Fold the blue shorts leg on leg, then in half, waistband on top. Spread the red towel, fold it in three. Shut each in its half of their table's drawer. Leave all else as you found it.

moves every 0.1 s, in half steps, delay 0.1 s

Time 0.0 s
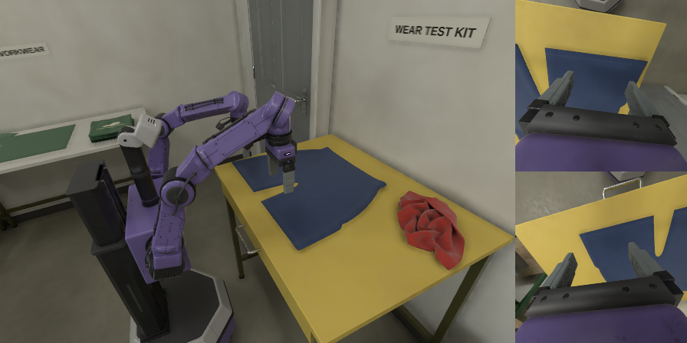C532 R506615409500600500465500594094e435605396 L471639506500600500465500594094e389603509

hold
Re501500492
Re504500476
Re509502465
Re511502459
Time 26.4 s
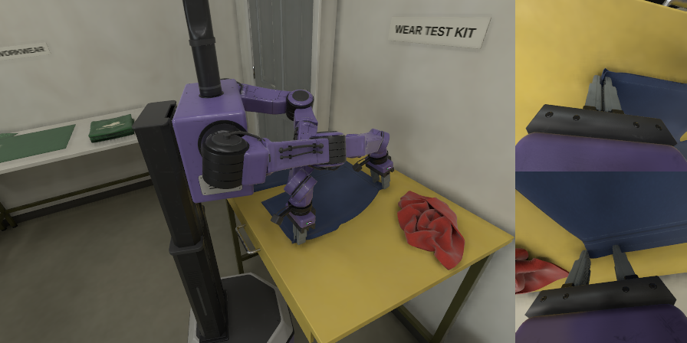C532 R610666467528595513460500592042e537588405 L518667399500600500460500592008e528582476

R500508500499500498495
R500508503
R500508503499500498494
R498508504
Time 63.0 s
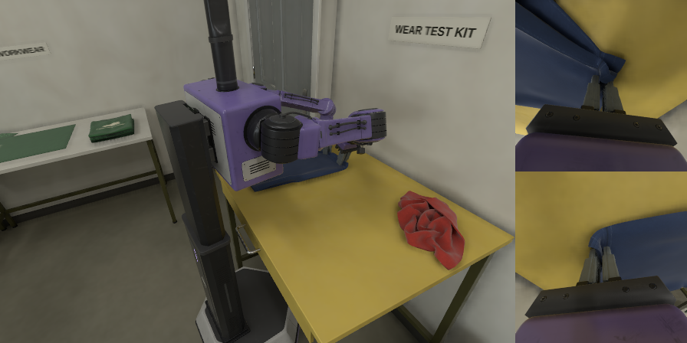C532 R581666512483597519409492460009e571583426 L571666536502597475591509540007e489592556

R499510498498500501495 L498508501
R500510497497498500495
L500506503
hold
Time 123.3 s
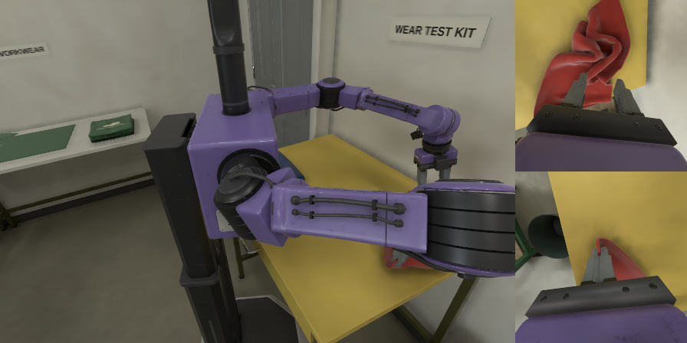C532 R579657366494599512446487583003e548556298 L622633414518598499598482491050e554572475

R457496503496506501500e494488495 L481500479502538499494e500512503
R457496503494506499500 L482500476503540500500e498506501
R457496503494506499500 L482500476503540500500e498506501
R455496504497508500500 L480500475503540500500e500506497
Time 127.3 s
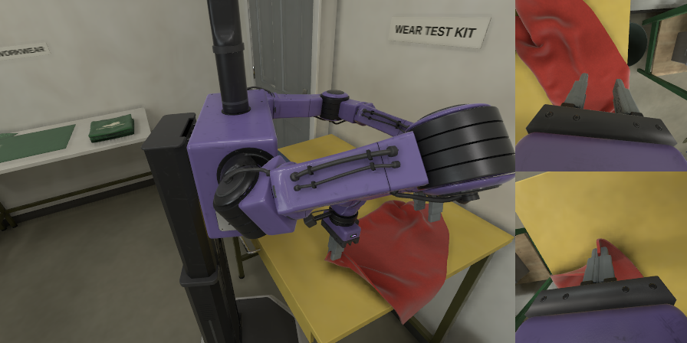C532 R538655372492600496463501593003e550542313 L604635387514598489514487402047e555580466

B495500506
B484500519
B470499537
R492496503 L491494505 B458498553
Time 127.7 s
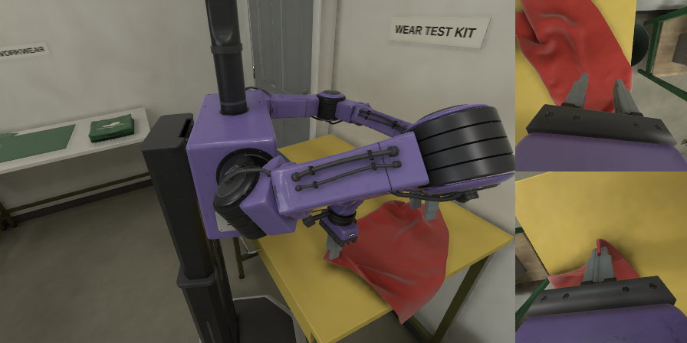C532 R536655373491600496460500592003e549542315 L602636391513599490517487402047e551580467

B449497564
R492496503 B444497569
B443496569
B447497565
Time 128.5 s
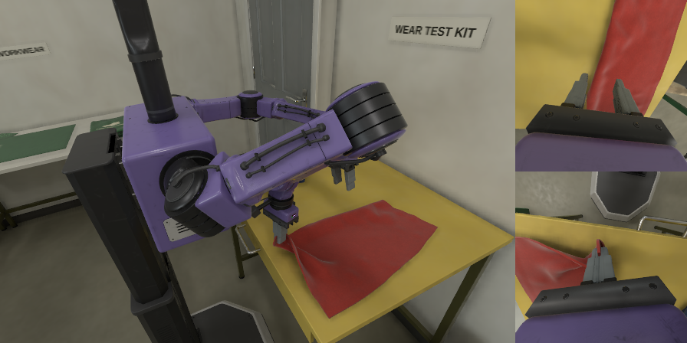C532 R501654389494600493433501574003e534542338 L557635427517598494547487413047e486580483

hold
hold
hold
hold
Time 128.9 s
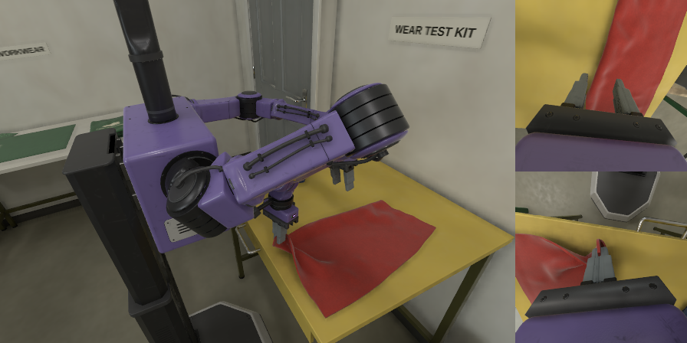C532 R502655389494600493433501574003e533542339 L558636427516598494548487413047e483580483

hold
hold
hold
hold
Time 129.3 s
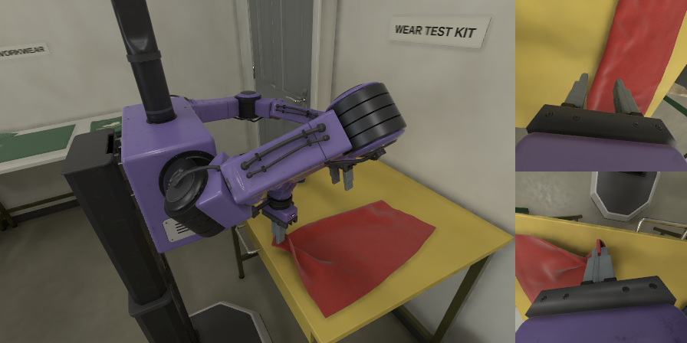C532 R501655389494600493432501574003e533542339 L557635427517598494548487413047e483580483

hold
R498500501500504500500 L496496505500492500500
R498500504500510500500 L496492511497484500500
R499500506499520498500 L495488519497472500500
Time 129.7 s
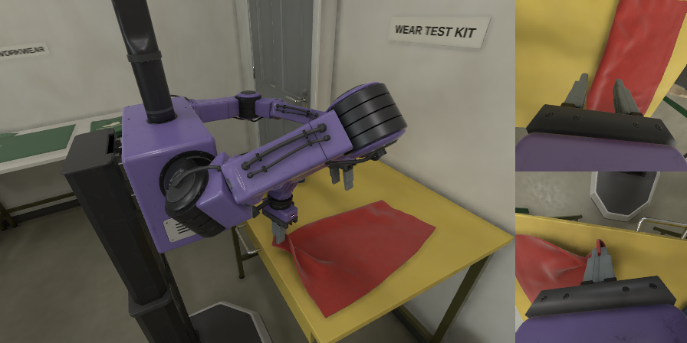C532 R501655389494600493433501574003e533542339 L557635427517598495550487414047e483580483

R498500507499526498500 L491484525494464499500
R497500510499530498500 L489482529494458499500e487486525
R497500510500530500500 L489480529494456499500e485484527
R497500510500532500500 L491482527494454499500e488484520
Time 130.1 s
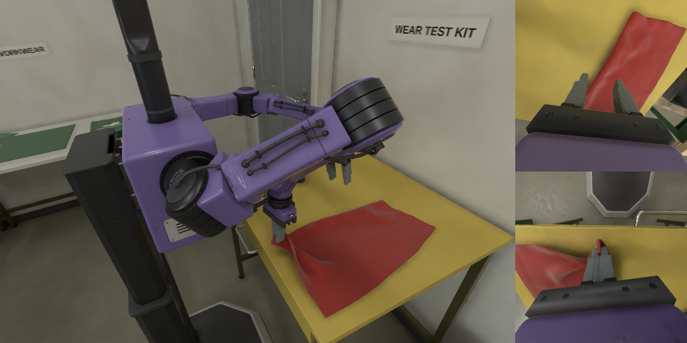C532 R501655391494600494445502584003e532541341 L556633431518598496567484427047e482577487

R499500508500532497500e497496510 L492482526494454499500e488482520
R499500508500532497500 L492482526494454499500e489480519
R497502510499532498500 L491486527496456501500e489482516
R497500510500532500500 L492482526494456499500e491480515
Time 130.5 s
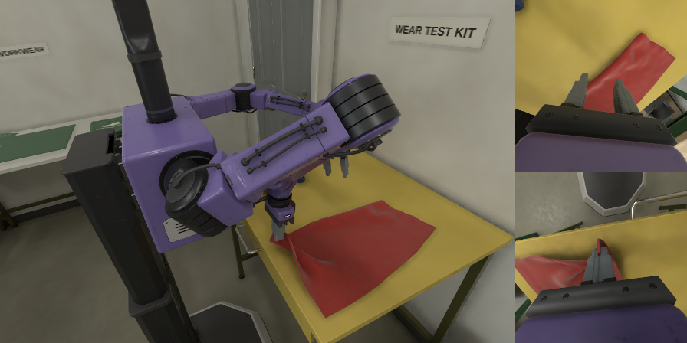C532 R501655392493600495462502592003e532540343 L554630436520598498584482448047e479574491

R497500510499532498500 L493482523494456499500e491484515
R498502507499532498500e494490515 L493484523494454499500
R499500508499532498500 L493486523494454499500
R499502508502532499500 L492488522496456501500
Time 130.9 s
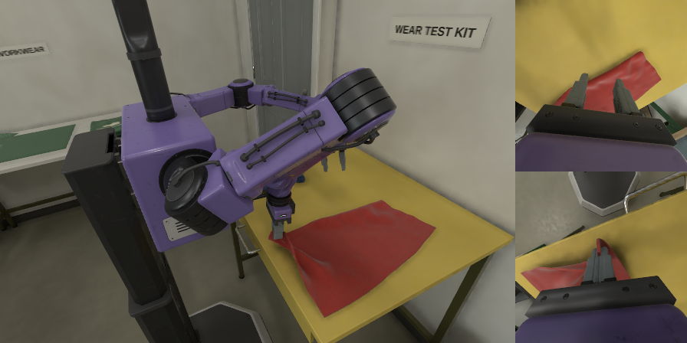C532 R500655394493600495477503597003e531539346 L554627440521598499593480470047e477572493

R499500508502530499500 L493484521496456501500
R498502507499530498500 L494486518496456501500
R499502508499532498500e495494514 L495486516494456499500
R500500510499532498500 L495488516493456498500
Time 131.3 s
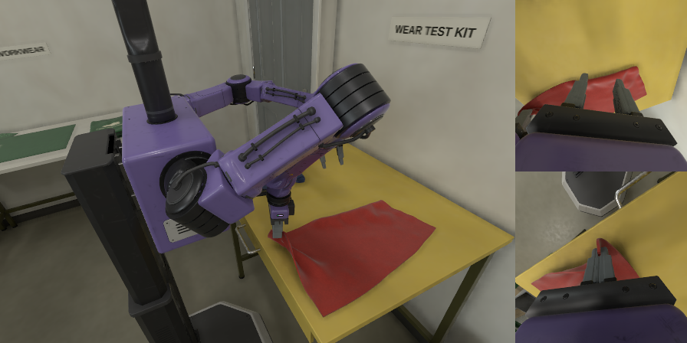C532 R500655395493600497498503600003e530538347 L552624443520598502598480499047e476568495

R500500510500532500500 L497486515490456497500
R499500508501532502500 L497488512488456497500
R498502507501532502500 L499488511486458495500
R496502508500532503500e501500504 L499488511485458494500e485496517
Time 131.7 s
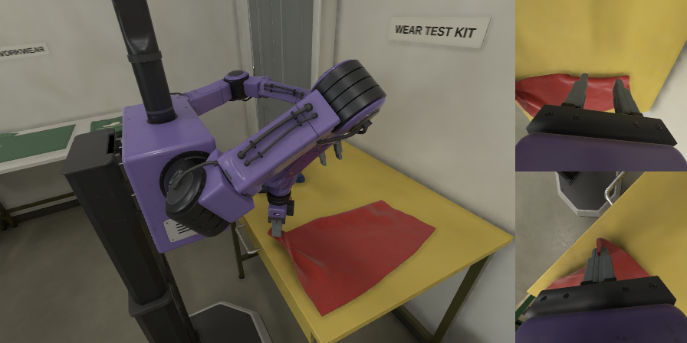C532 R500656397492600498517503598003e529537349 L552622446521598502594479526047e474565497

R499504508500534503500 L499488511485458494500
R497504510501534504500 L499488511485458494500
R499504508501534504500 L500490510484458492500
R499504508501532504500 L500490510484458492500
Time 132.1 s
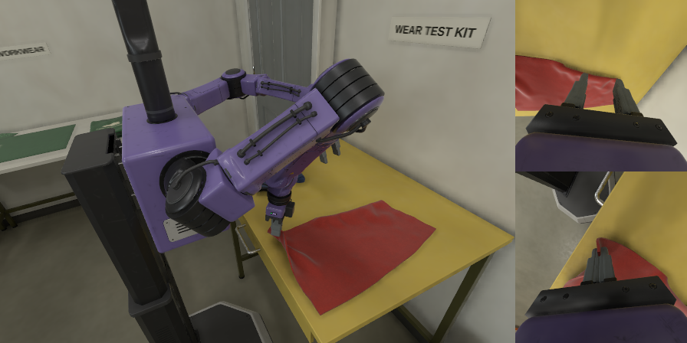C532 R500656398490600500536504593003e528536351 L552620448525597499584479551047e472564499

R501504507500532503500 L499490508482460494500e484496515
R499504508501532502500e489490516 L500490510484460495500e485498514
R500504510501534502500e481482525 L502490509485460494500e485498514
R499506508501534504500e474474535 L502490509485458494500e487496513
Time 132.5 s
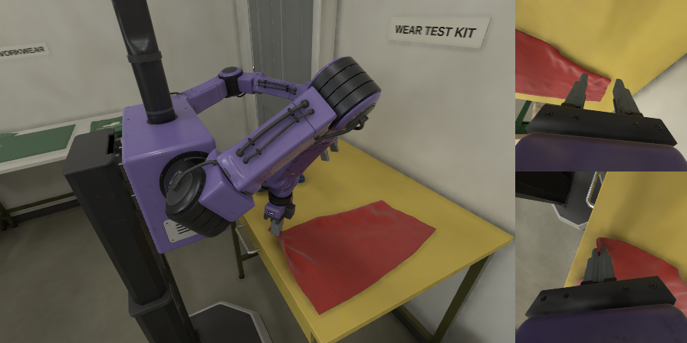C532 R500657399489599502553504585003e528536352 L552619450529596496568482571047e469563502

R502506509501534504500e469474539 L502490509484458492500
R501506507501532504500e469476539 L502490509484458492500
R502506509501532502500 L502490509484458492500
R499506508500532503500e470482536 L503492508485458494500
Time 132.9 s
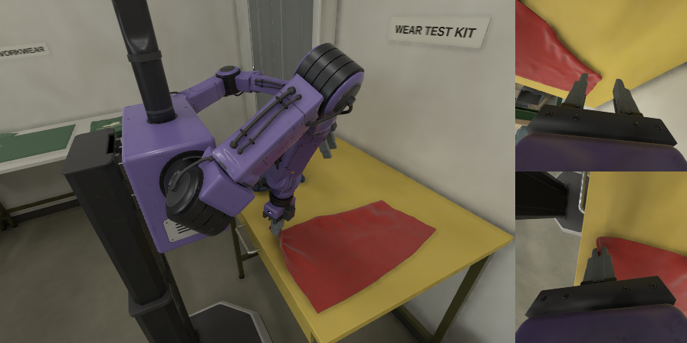C532 R500658401487599505568506573003e523532358 L552617451534594496547487587047e467562504

R502506509500534503500e470484536 L503492508484458495500
R502506509500534503500e470486533 L504492505482460494500
R502506509501532502500e475490530 L505492506484460492500
R501506507501528502500e480494523 L504494505488466494500
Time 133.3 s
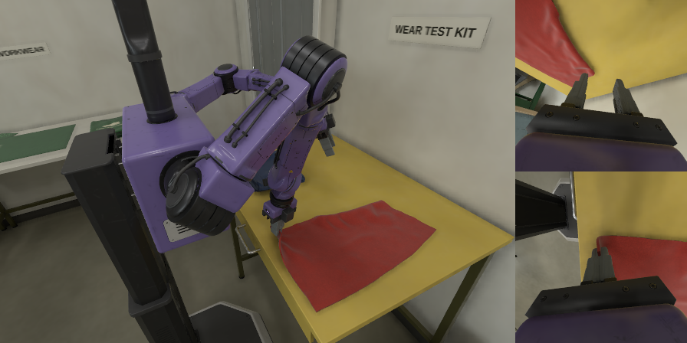C532 R500659403486599507581507558003e518529364 L553616452539592496524495597047e465560505

R499504506501522502500e485496519 L502494503489474496500
L501496502493484498500
hold
hold
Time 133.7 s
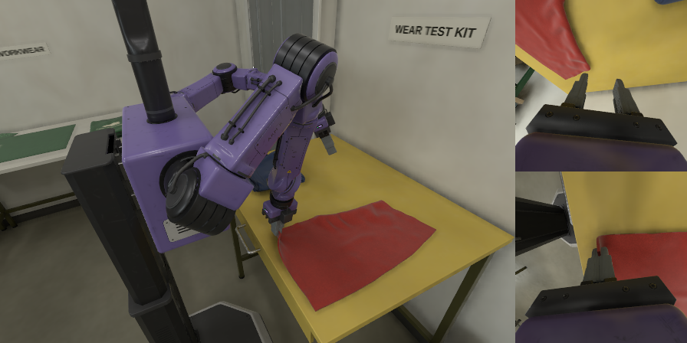C532 R500660403487599509587507548003e515528368 L553615453542591496509500600047e464560506

hold
R500508500e497504510 L500500500500500500497
R499516498e495508519 L500500500500500500507
R497524500e494512528
R496524498500500500519e492514529
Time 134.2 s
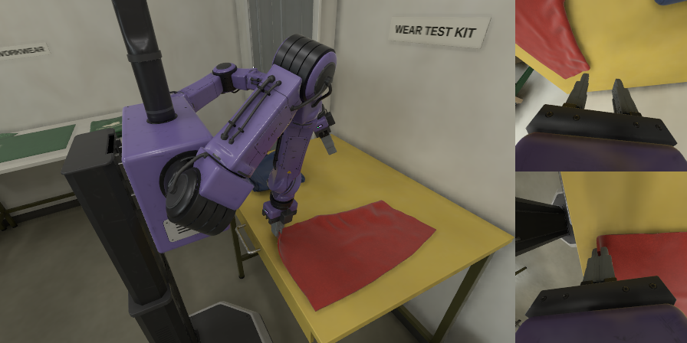C532 R500661403487599509587507548003e515528369 L553615453542591496508500600044e464559506

R497518500e493510523
Re493504513
hold
R500500500500500500522
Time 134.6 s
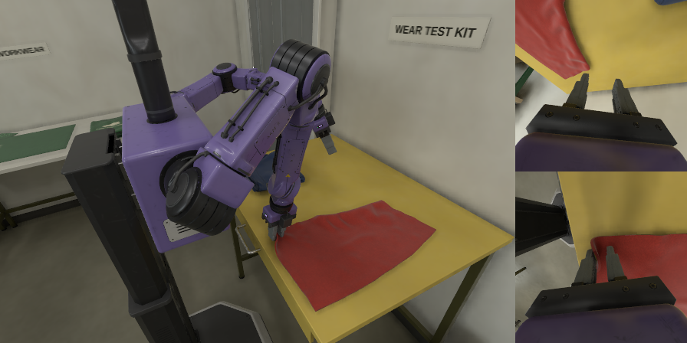C532 R500664403486599509587507548022e514530373 L553615453542591496508500600044e464559506

R499498498
R499496498e496494501
R496486498e491486495
R496476498e490478487
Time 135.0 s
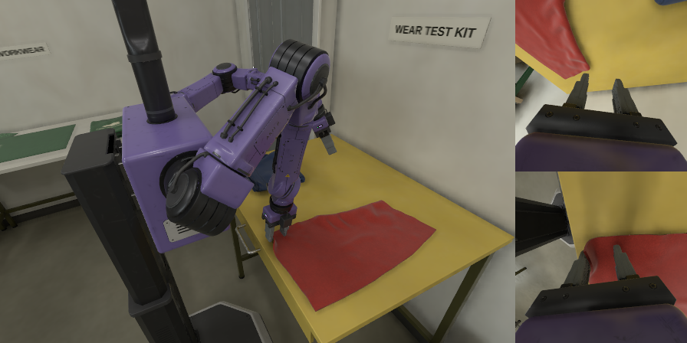C532 R500664403486599509587508548044e513530373 L553615453542591496508500600044e464560506

R498470497e493476478 L491502502504506502500
R503468498e498476468 L482504504508512504500
R511462491e504476456 L470512503513522507500
R520456487e509474443 L457518500517528509500
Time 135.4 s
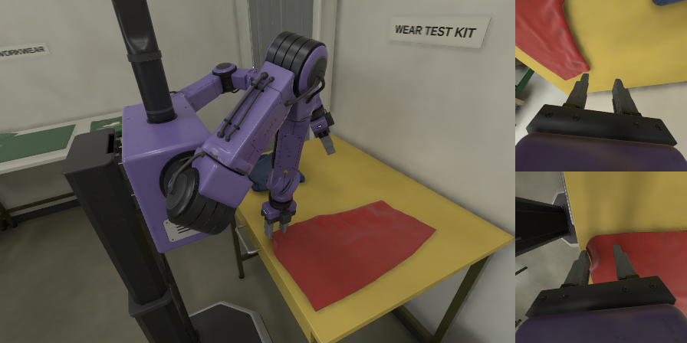C532 R499660403487599509587507548044e512526370 L552615453541591497511499599044e463559506

R527456476e510474434 L448524492519532511500
R532462470 L445528487519532511500
R535472463499502498500 L450528481517534512500
R536478459499504496500 L454526477517534512500
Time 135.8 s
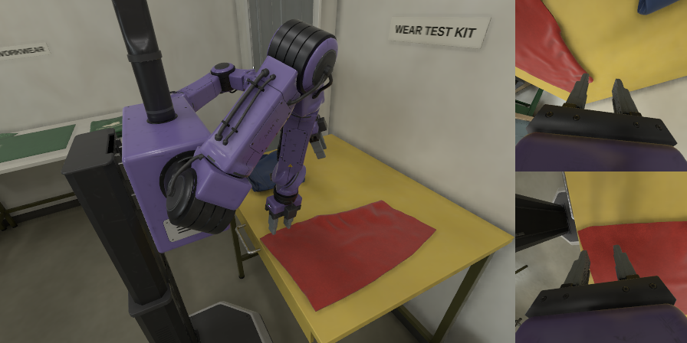C532 R503653400487599509587507548044e513522360 L545618453536593499526491596044e462560508

R541482448497504492500 L458528472515536513500
R546484439497504492500 L457530468515536513500e514508492
R550486428497504492500 L458532462515536513500
R552488424497504492500 L458532456515534513500
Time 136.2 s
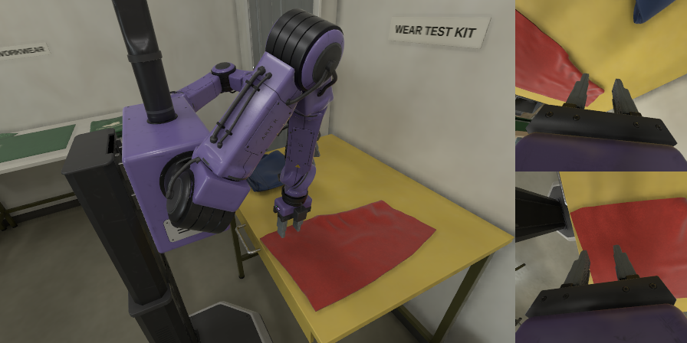C532 R510649391490599509589505546044e512518351 L536624448529596502548484586044e463560507

R553490421497504492500e496490440 L459534454515534513500
R552492424497502492500e495492441 L458536449514534512500
R550496428497504492500e494494449 L457538448511534511500
R548498432495504491500e490494465 L455542446510532513500
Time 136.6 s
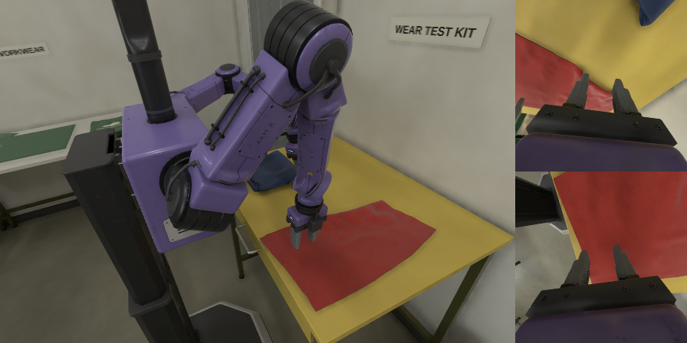C532 R519647378494600508590502544044e512516340 L529629441523597505566481572044e467560503

R546500436496504488500e490492477 L455544442507530512500
R543504438497504487500e490492487 L454546434505528509500
R540506441497504487500e493494498 L456548430502526509500
R540510444499504488500e495496506 L458548429502524509500
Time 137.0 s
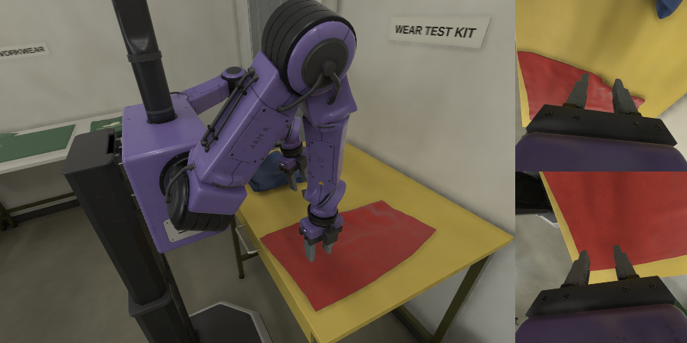C532 R527647367500600506591497542044e510515334 L522637431517598507580482558044e473563498

R536512449499502488500e499498516 L459548428502524509500
R533514454499502488500e501500524 L462546428502522509500
R526512465497502490500e502502526 L468540439501518507500
R519510472498502491500e502502526 L476530453501514504500
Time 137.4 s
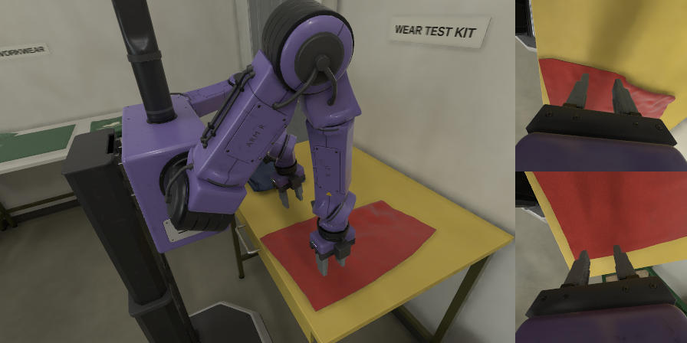C532 R534649358507600506591491540044e510515336 L515645418513599506588486546044e479567490

R511506484e502502519 L486518473500510503500
L493508488
hold
hold
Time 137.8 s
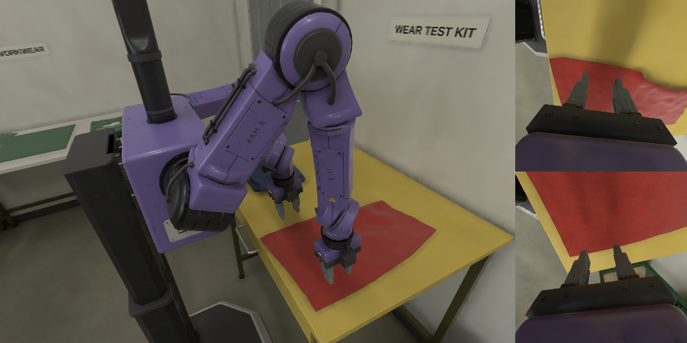C532 R536651354511599505591488540044e511515339 L512649412511599506591488539044e482570486

B499500500
B490500500
B476500499
B464500495
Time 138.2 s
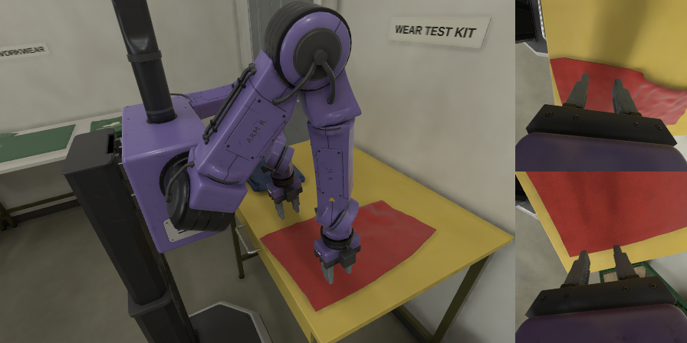C532 R536651355510599505591488540044e510515339 L511650412511599505591488540044e480570486

B461501490
B470501490
B485501492
hold
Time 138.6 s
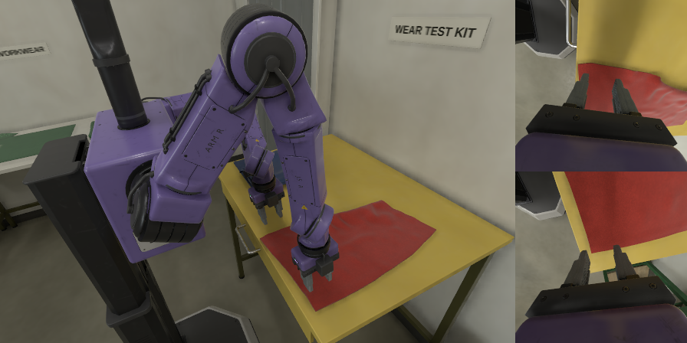C532 R521650348511599505591487540044e497515333 L496649406512599506591487540044e467570480

hold
hold
hold
hold
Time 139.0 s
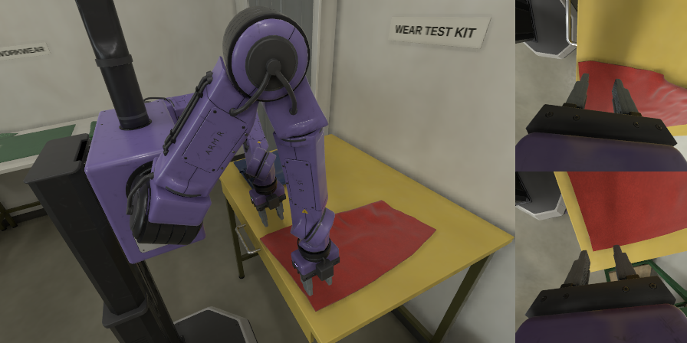C532 R523651348510599505591489539044e496515332 L498650406510599505591488539044e468570479

hold
hold
hold
hold
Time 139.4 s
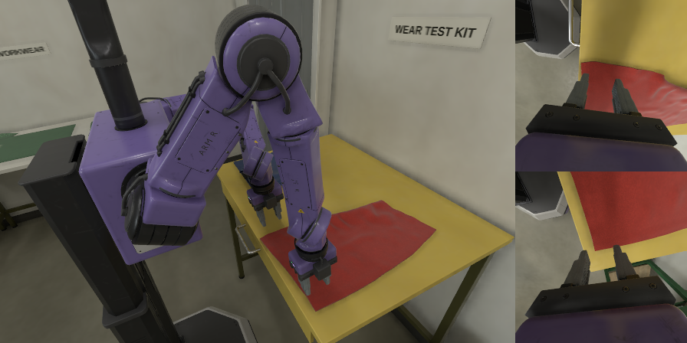C532 R521650347511599505591488540044e496515332 L497649405511599505591488539044e467570479

hold
hold
R500500500500500500503 L499500498500500500503 B500500500
R501506502 L498508497
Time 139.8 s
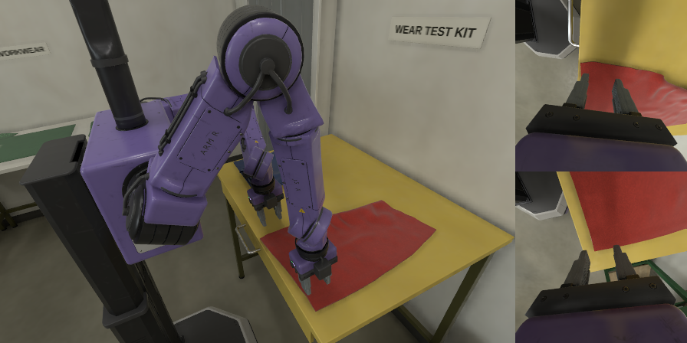C532 R521650347511599505591488540044e496515332 L497649405511599505591488539044e467570479

R501512502500500500494 L494514492498498501494
R500522500 L488526484498496501500
R500528500498498501493 L483534478497492502496
R499534498 L482540476497490502500
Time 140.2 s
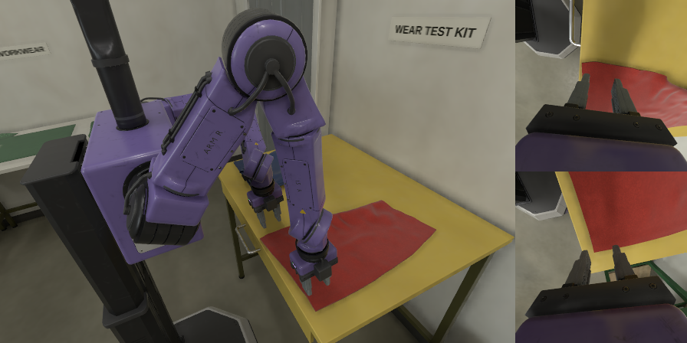C532 R522652348511599505591488540041e497516335 L496651404510599505591488540041e468571478

R500538500 L486542478497490502500
R500542500500498500500 L486544483e506532485
R500542500500498500500 L489546489498496501500e505536486
R498538501 L492540493498498501500e501534494
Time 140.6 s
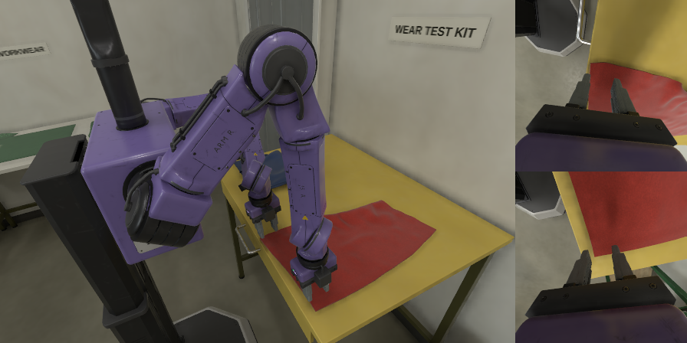C532 R522659348510599504591489541039e502521343 L493658401509600504589490545039e470575475

R498530501 L495532496498498501503
R500520500
L497508500500500500500
L500500500500500500496
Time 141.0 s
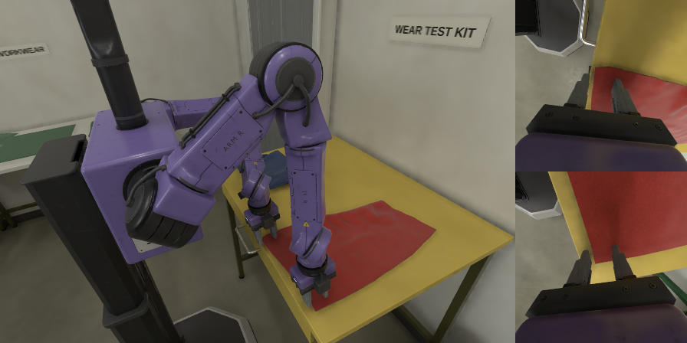C532 R521664348510599504590489541039e505527350 L492664400508600503588491546042e470579474

L500500500
hold
hold
hold
hold
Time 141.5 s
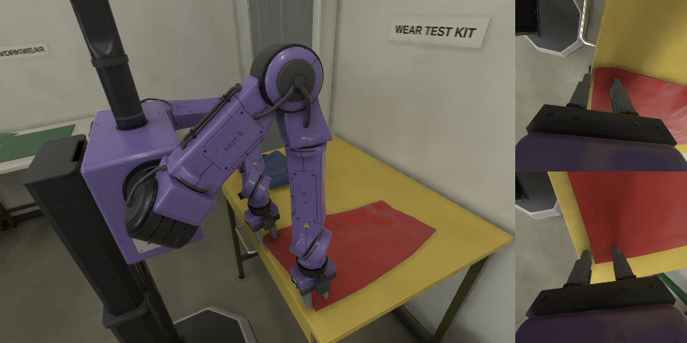C532 R522665348510599504590489541039e505527350 L492665400508600503588492546038e470579474

R500502500 L500502500
R500504500
R500506500
R500506500 L500502500
L500502500
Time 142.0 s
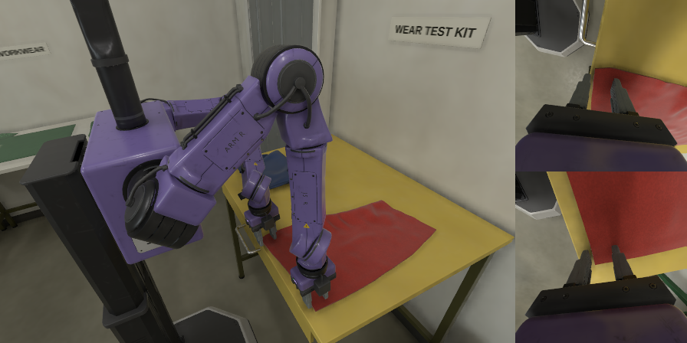C532 R522665348510599504590489541039e505527351 L492665400508600503588492546038e470580474

R500504500 L500504500
R500504500
R500506500
R500506500 L500502500
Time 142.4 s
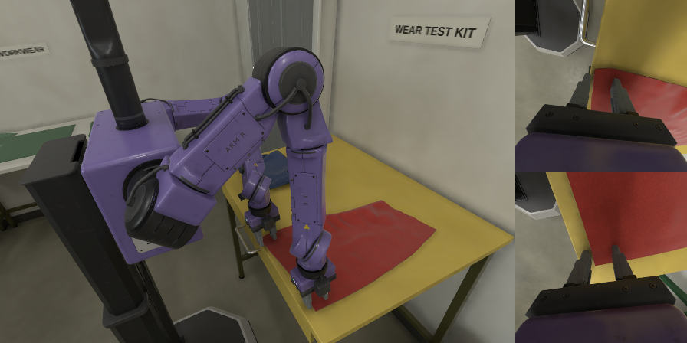C532 R522666348510599504590489541039e506528351 L492666400508600503588492546038e470580474

R500506500
R500506500 L500502500
R501506502500500500494 L501502502500500500494
R504506502 L504502502
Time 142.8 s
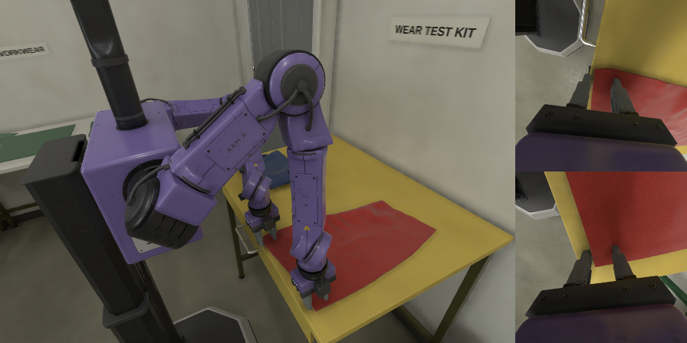C532 R522667348510599504590489541039e506529352 L492666400508600503588491546036e470580474

R509504505500500500494 L505502504500500500495
R509504505 L508502504
R511504504500500500495 L508504504500500500495
R512502506 L508502504
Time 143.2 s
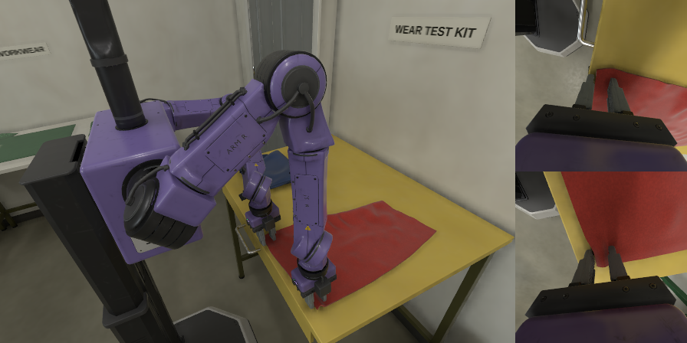C532 R522667348509600504590490542022e507529351 L493666400508600503588491546022e470580474

R508502504500500500494 L508502504500500500494
R508504504 L508502504
R508504504500500500495 L508502504500500500495
R508504504 L508502504
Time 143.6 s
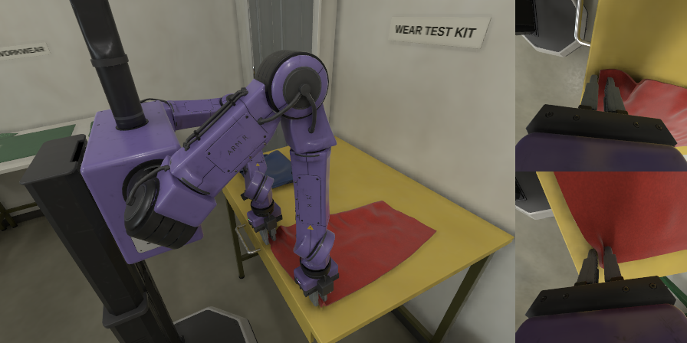C532 R524667349510599504590490542011e507529350 L494667401508600503588491546011e470580474

R508504504500500500497 L508502504500500500497
R507504502 L507502502
R506504501 L506502501500500500495
R504504502 L503502500
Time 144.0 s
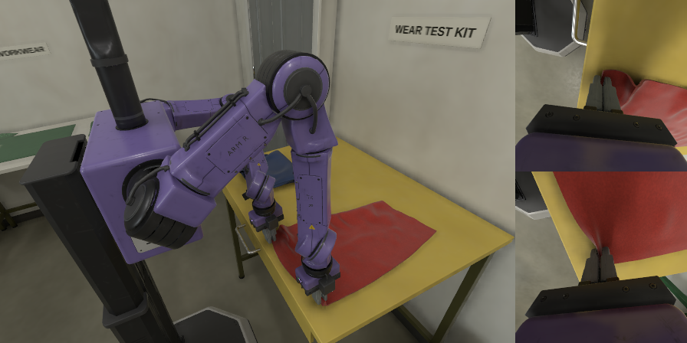C532 R525667349510599504590490542007e508530349 L495667401508600503588491546000e470580474

L503504500
hold
hold
hold
L501504502
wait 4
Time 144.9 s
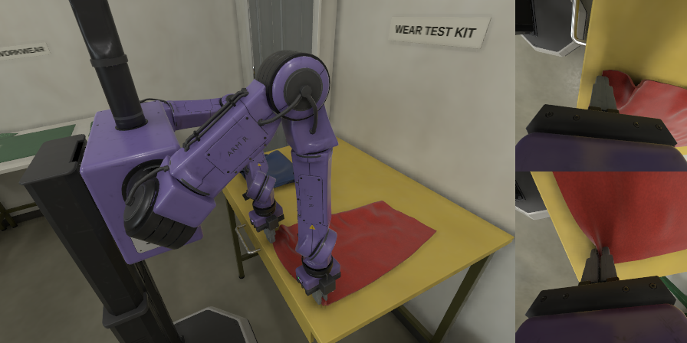C532 R525667349510599504590489542007e508530349 L495667401508600503588491546000e470580474

L501506502
hold
L501504502
hold
hold
hold
L501506502
hold
L501504502
R503506500
hold
R503504500
L503506500
hold
hold
L501504502
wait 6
L501506502
hold
hold
L501504502
hold
hold
hold
L501506502
hold
hold
R503506500 L501504502
hold
hold
hold
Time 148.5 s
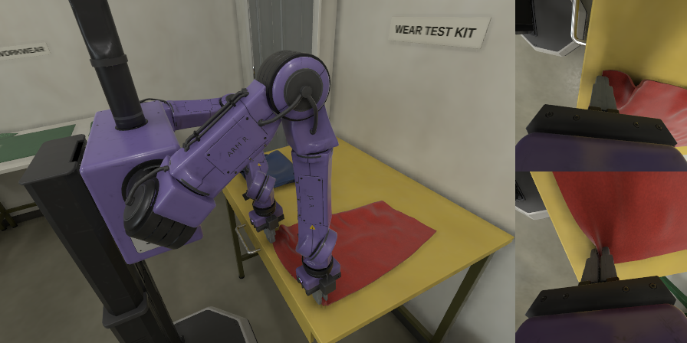C532 R525667349510599504590489542007e508530349 L495667401508600503588491546000e470580474

R500504500 L501506502
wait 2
R503506500
hold
L501504502
R503504500
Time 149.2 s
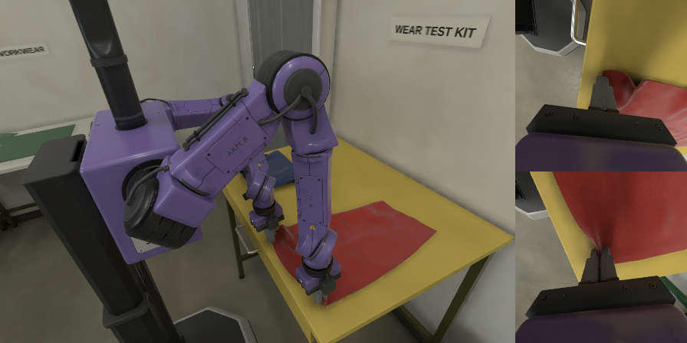C532 R525667349510599504590489541007e508530349 L495667401508600503588491546000e470580474

hold
L501506502
hold
R500506500
L501504502
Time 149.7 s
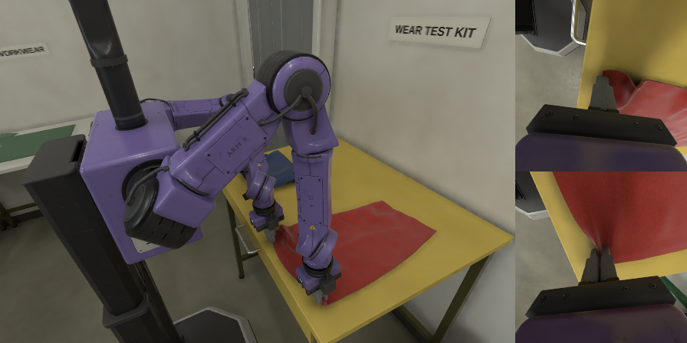C532 R525667349510599504590489542007e508530349 L495667401508600503588491546000e470580474

hold
hold
L501498502
L501490502501500502520
L503482500498500507500
